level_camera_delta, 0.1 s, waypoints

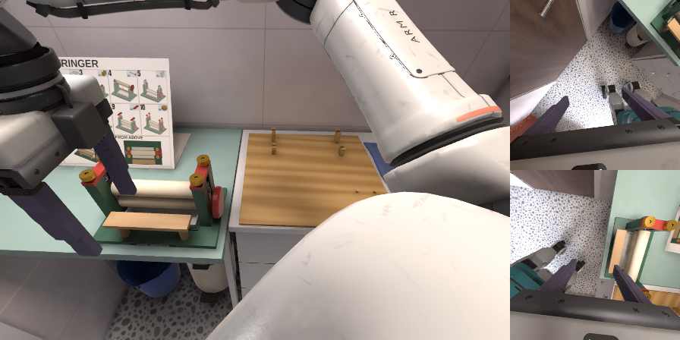R -201 255 194, 0 100 0, 5 0 100, 89. L -388 156 -116, 0 100 0, 67 0 74, 128. Base. Head -48 42. Camera 1333, 0 67 74, 100 0 0

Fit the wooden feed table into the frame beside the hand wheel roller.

done
